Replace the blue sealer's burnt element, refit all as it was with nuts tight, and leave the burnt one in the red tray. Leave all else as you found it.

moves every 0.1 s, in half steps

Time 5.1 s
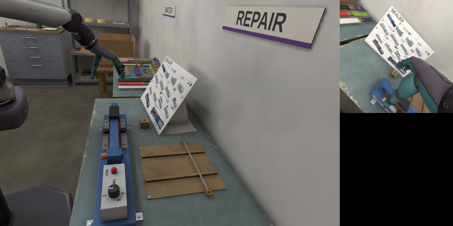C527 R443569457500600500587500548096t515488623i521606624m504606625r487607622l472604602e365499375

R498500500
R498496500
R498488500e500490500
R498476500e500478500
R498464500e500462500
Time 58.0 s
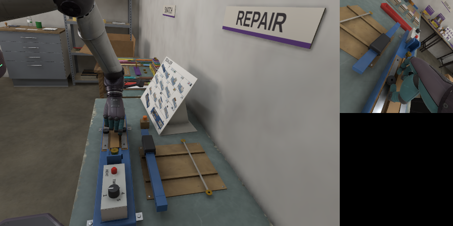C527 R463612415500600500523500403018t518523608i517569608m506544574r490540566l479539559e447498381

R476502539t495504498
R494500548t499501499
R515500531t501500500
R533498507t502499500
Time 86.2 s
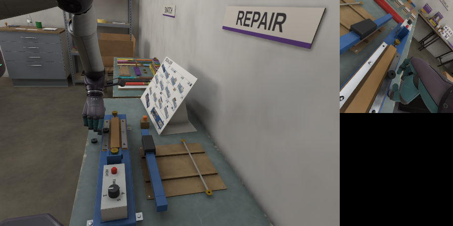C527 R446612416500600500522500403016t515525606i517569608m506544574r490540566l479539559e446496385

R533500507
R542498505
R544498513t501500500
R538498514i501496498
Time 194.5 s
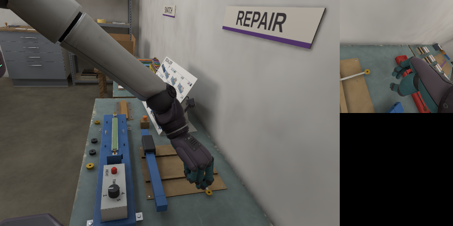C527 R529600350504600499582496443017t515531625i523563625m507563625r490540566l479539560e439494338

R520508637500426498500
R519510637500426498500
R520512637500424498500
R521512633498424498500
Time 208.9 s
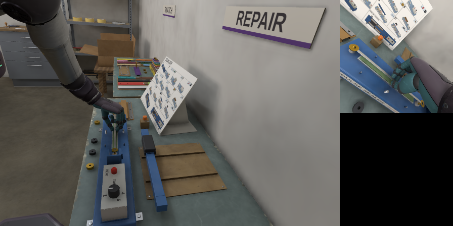C527 R459608417510599492595493531003t515537624i523556625m506555626r490541563l479539557e443499346

R500500500
R498500500502500500500
R496500497
R496502497502502500500
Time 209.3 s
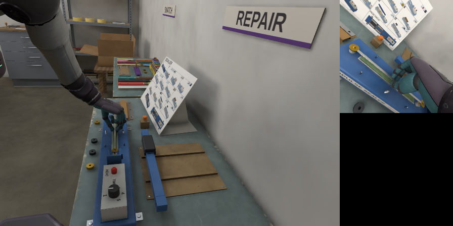C527 R459608417509599493595493531003t515537624i523556625m506555626r490541563l479539557e443499345

hold
hold
hold
R498500500502500500500
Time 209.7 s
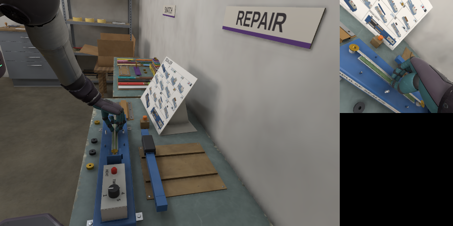C527 R459609417509599493595493531003t515537624i523556625m506555626r490541563l479539557e443500345

hold
hold
hold
Rt500502500i500499500m500498499
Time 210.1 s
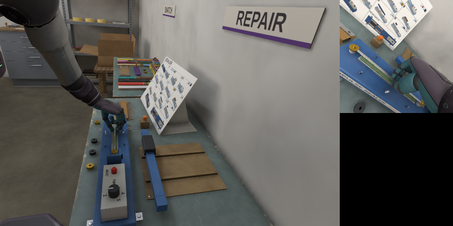C527 R459609417509599494595493531003t515537625i523556625m506555626r490541563l479539557e443500345

Rt501500500i500499500m500499500
Rt500498500i500502500m500502500
Rt500496500i500505500m500505500
Rt500496500i500506500m500505500
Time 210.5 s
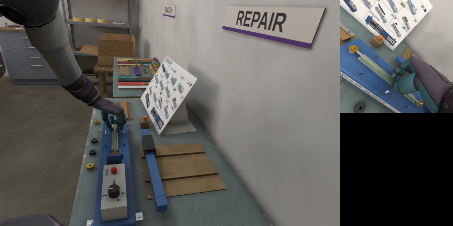C527 R459609417509599494595493531009t515534625i523559625m506558626r490541563l479539557e443500345

Ri500503500m500506500r500500501l500500501
Rr500500502l500500502
Rm500502499
R498490498r500500502
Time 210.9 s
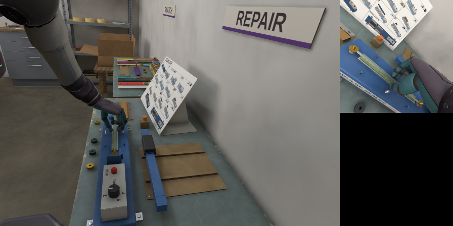C527 R459609417509599494595493531014t515532625i523561625m506562625r490541564l479539559e443500345

R498476498l500500501
R498452498r500499501e489458492
R500428500e482436487
R498428500
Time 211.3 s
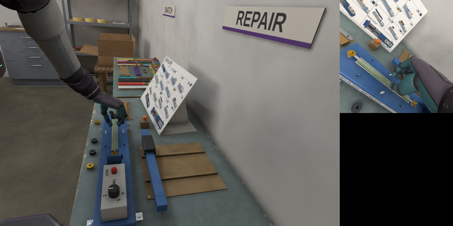C527 R459601417509599494595493531014t515532625i523561625m506562625r490540566l479539559e441494344

R498450500
hold
hold
hold
Ri501501500
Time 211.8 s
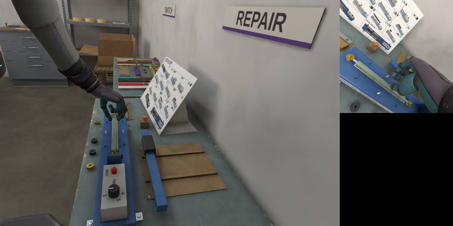C527 R459596417509599494595493531014t515532625i523561625m506562625r490540566l479539559e439489343

Rt499495501i500507502m500496498
Rt499482502i498521503m499486486
Rt499467501i495534501m499480467
Rt500463497i495536497m499488459
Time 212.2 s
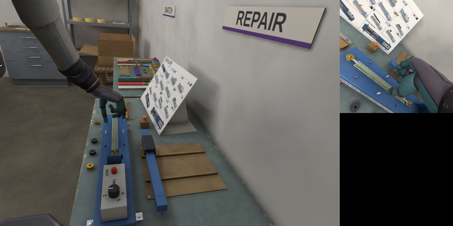C527 R459596417509599494595493531042t514509627i521589628m505544601r490540566l479539559e439489343

Rt501472496i494524496m500497467
Rm501501482
Ri497503499m501500492
hold
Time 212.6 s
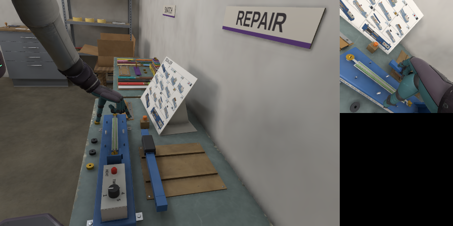C527 R459596417509599494595493531071t515488623i516605624m506544575r490540566l479539559e439489343

hold
R493502483502520500500t500505501i500495501
R487506468504540499500t500511501i500484500
R483510455506556499500t500514501i500484498e508542487
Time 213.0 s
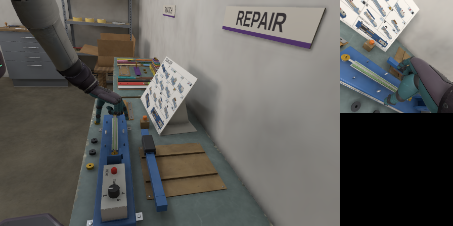C527 R458597415508599494597493522063t515493624i515598625m506543574r490540566l479539559e440490343

R482510450508560499500t500512497i500487492e506544487
R482510450508562501500t500511492i501487483e506544491
R480510450506562501500t500513484i501489486e506540491
R482512450504562501500t500510485i501490491
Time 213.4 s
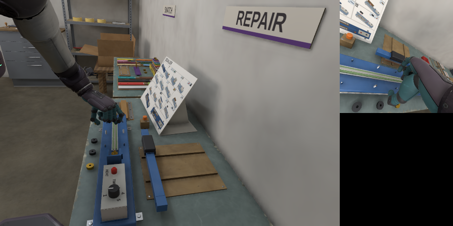C527 R455599406506600496598493482032t516513613i516577609m506543574r490540566l479539559e441497340

R482512450504562501500t501511490i500497498
R482512450504562501500t500504496i500495500
R479510452504564501500t500503499i500497500e500544486
R479512452504562501500t500500499i500499499
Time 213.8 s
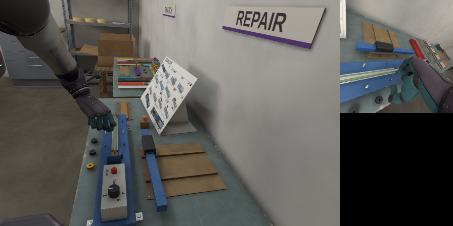C527 R452601398504600497585495448024t516519607i517572608m506543574r490540566l479539559e441504339

R479512454504562501500t500502499i500499499m500500498r500500499l500500499
R481512452504562503500t500500499i500499500m500500501r500500501l501500500
R481512454504562503500t500501500i500498500m500500499r500500499l500500499e490538472
R481512454504562503500i500498500m500500498r500501498l500500498e490532476
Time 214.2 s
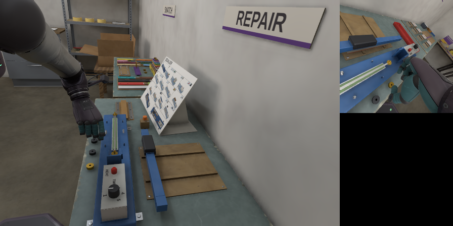C527 R449603390502600498561497421022t516520606i517570607m506544574r490540565l479539559e440510335

R479514456504562503500r500500497
R482516461504562503500t501503500i500501500m500500501r500500501l500500501e498508489
R483522465502560502500e502498500
R487534469502544502500e506486513
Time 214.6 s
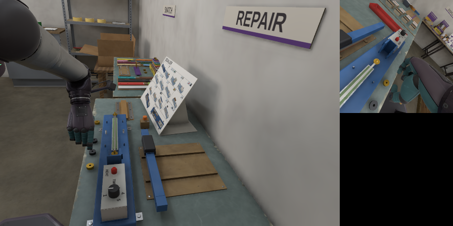C527 R446606384501600500530500405020t517523606i517571607m506543574r490540565l478539559e439513333

R490546474500526502500m500500501e506502511
R493560483
R495566491500504500500
R496550497
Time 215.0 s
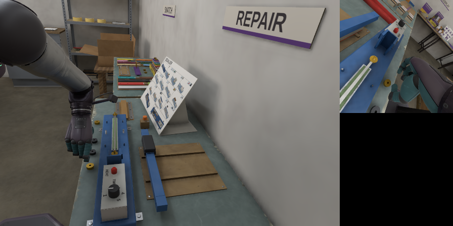C527 R446615381500600500523500403019t517523606i517571607m506543574r490540566l478539559e440515335

hold
hold
R498500500
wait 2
R498514500
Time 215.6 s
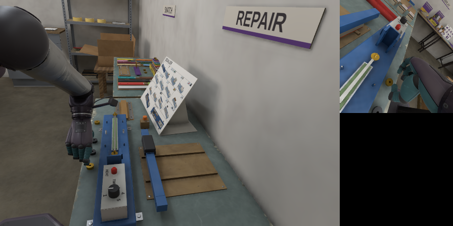C527 R445618381500600500522500403019t517523606i517571607m506543574r490540566l478539559e440518335

R498530502
R498542502
R498542502e501534508
R498538500
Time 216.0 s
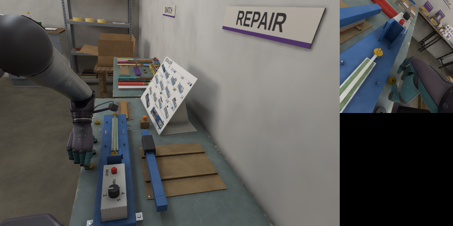C527 R445624381500600500522500403019t517523606i517571607m506543574r490540566l478539559e441521337

R496534499
R498522500
hold
hold
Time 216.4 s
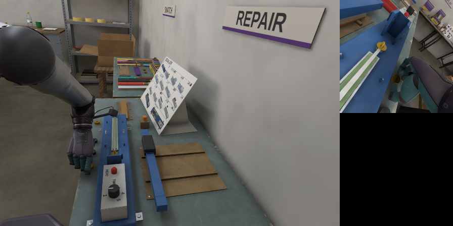C527 R445629381500600500522500403019t517523606i517571607m506543574r490540566l478539559e441525338

hold
Rt500504500i500495500
hold
Rt500504500
Ri500495500
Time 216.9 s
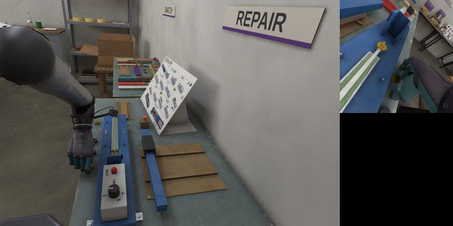C527 R445629381500600500522500403013t517527606i517567607m506543574r490540566l478539559e441525338

Rt500502500
Rt500502500i500495500
Rt500499500i500499500
Rt500501499i500498499m500500498r500500499l501500499
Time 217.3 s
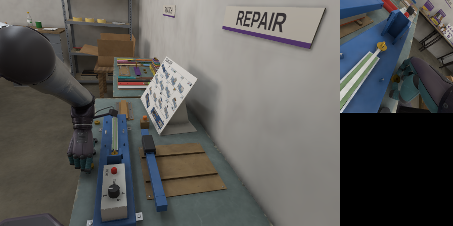C527 R445629381500600500522500403012t517527606i518564608m506543574r490540566l478539559e441525338

Rt500504498i501496497m500500497r500500497l501500497
Rt501505498i501495497m500500497
Rt501506498i501494498m500500497r500500497
R498492500i501493498m500500497r500500497l501501498
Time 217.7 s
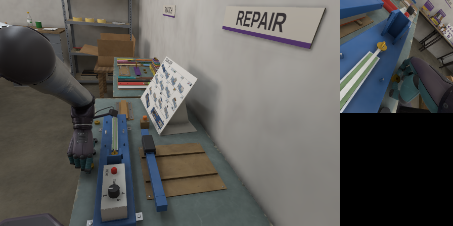C527 R445629381500600500522500403010t518529606i518564608m506543570r490540562l479539556e441525338

R498486500m500500497l501501498
R500474500m500500497r500500497l500500498
R500466498t499505498m500500497r500500497l500500498
R498454498502498500500
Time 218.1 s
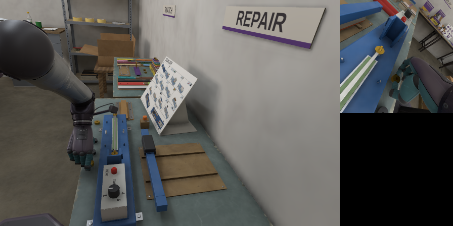C527 R445625381500600500522500403009t518529606i518564608m506544566r490540559l479540554e441522337

R498450498m500500497r500501498l500501498
R498460500
hold
Rm500501498r499501499l500501499
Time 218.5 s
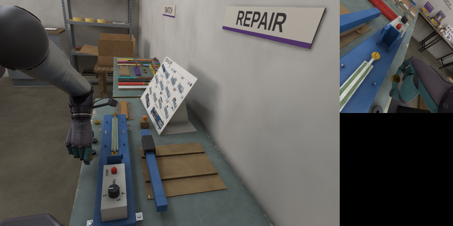C527 R445619381500600501523501403009t518529606i518564608m506544564r491541557l479541552e440517335

hold
hold
Ri501493496m500501500r500501499
hold
R498500500
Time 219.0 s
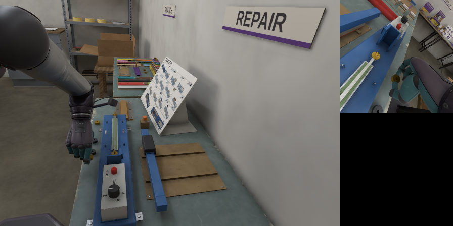C527 R445619381500600501523501403010t518529606i518564608m506545563r490542556l478542551e440517335

hold
hold
R498454500e495476491
R500410500500502500500
R506380499500506500500e486426475
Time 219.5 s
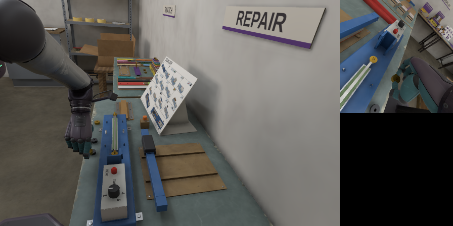C527 R445611381500600501523501403010t518529606i518564608m506545563r490542556l478542551e440514334

R518386499500516500500e487426482
R546418503498550500500e500442510
R574452506498586500500e513460534
R593484511500614500500e522490550
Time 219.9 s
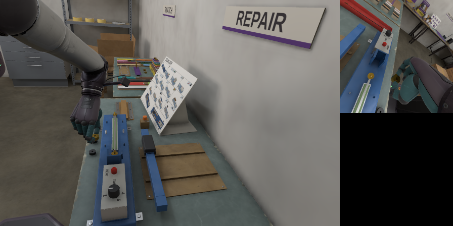C527 R454598382500600500491500400010t518529606i518564608m506545563r490542556l478542551e439503334

R593502513500618500500
R571516509500588500500
R542524503500550500500
R518532499
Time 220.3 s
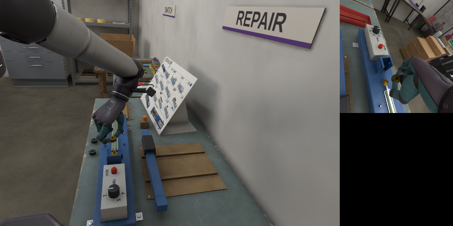C527 R465600383500600500446500416010t518529606i518564608m506545563r490542556l478542551e442507340

R506538499
R502542500
R500540500
R498530500
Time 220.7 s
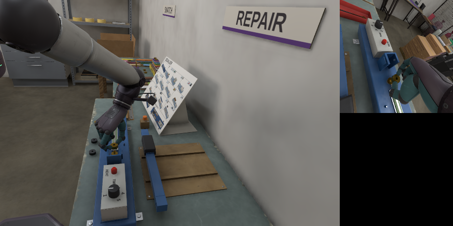C527 R466607383500600500446500416010t518529606i518564608m506545563r490542556l478542551e443511342

hold
hold
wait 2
R498500498
R500504498
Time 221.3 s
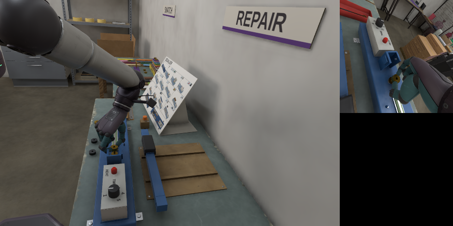C527 R466608383500600500446500416010t518529606i518564608m506545563r490542556l478542551e443512342

hold
R501504496
R500502498
R500500500
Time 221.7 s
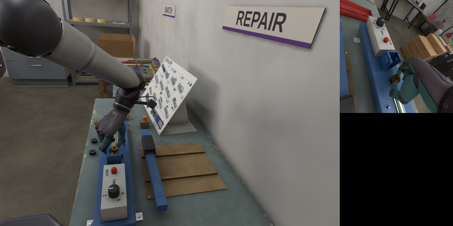C527 R466609383500600500446500416010t518529606i518564608m506545563r490542556l478542551e443513342

R500500502
R497500504
R496500501
R494500501
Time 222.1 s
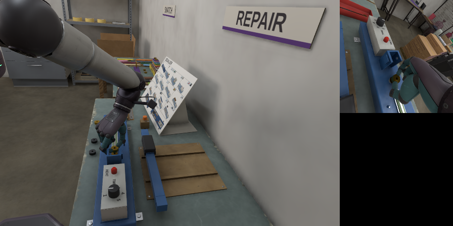C527 R466610383500600500446500416010t518529606i518564608m506545563r490542556l478542551e443513343

R494500497
hold
R499500496
R501500496
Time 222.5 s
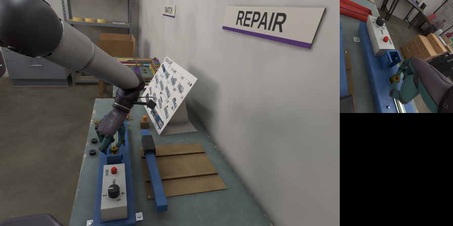C527 R466610383500600500446500416010t518529606i518564608m506545563r490542556l478542551e443513342

hold
R502500500
R500500500
R498502500
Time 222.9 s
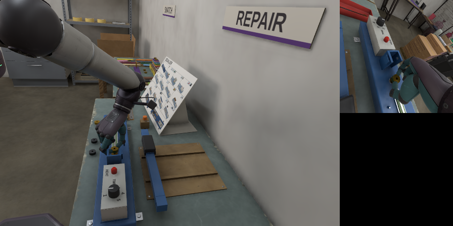C527 R466610383500600500446500416010t518529606i518564608m506545563r490542556l478542551e443513343

hold
hold
R498498500
hold
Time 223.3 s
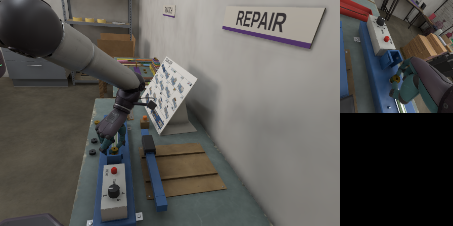C527 R466610383500600500446500416010t518529606i518564608m506545563r490542556l478542551e443513343

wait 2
R498502500
R498504500
hold
R498502500
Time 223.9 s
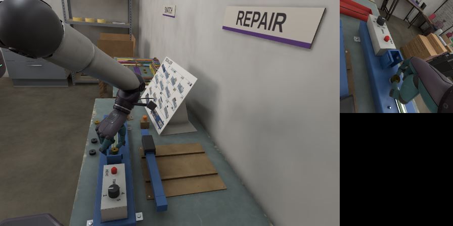C527 R466611383500600500446500416010t518529606i518563608m506545563r490542556l478542551e443513343

hold
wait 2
R498500500502508500500
R498500502502544500500
R498502502500584500500
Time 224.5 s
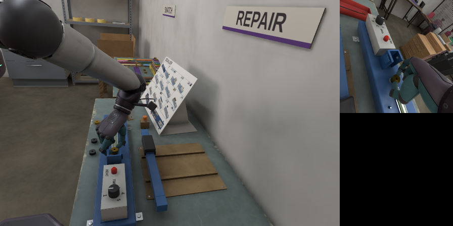C527 R466611383500600500441500419010t518529606i518563608m506545563r490542556l478542551e443514342

R500502502500616500500e485544467
R500502502500622500500
R500500500500590500500
R498500500
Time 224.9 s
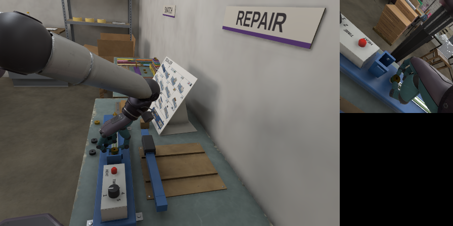C527 R467611384500600500406500465010t518529606i518564607m506545563r490542556l478542551e440520336

R498500500500516500500
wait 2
Rt499503499i501494498
Rt500501499i501498499
Rt500499500i500501500
Rt500497500i500503500
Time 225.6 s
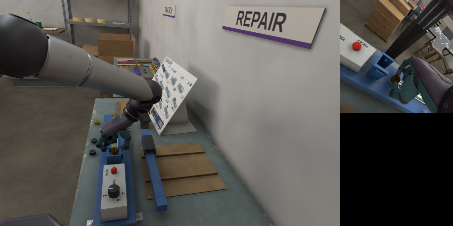C527 R467611384500600500403500477011t518529606i518564607m506545563r490542556l478542551e440521336

Rt499495500i499504500
hold
R498500500i499503500m500500501r500500501l500500501
Rt501500500m500499505r500500503
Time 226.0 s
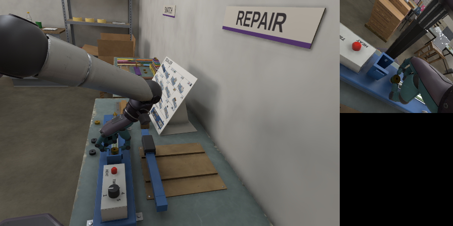C527 R467611384500600500403500477017t517524606i517568607m506545563r490542556l478542551e440521336

R500500500t500501500i500501500m500498507r500499503l501498505
R511500494m500498508r500498507l500499503
R520500491m500500506l501497504
R515500505m500500504l501498503
